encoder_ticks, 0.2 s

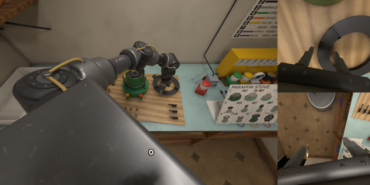R joints 133 43 -113 139 -72 26 -148, 375 -274 444, 0 0 -100, 48 88 0, 110. L joints 72 17 -108 45 -61 3 47, 613 268 57, 0 0 -100, 97 25 0, 58. Torso joints 894. Base. Head 43 56. Camera 102 49 778, 41 39 -83, 69 -73 0
3565,2540,760,3625,1227,2345,361,110,2863,2240,820,2565,1353,2083,2577,58,894,0,0,2048,2542,2681

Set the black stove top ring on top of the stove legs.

3565,2540,760,3625,1226,2345,361,110,2857,2232,817,2546,1358,2089,2572,58,894,0,0,2048,2542,2681
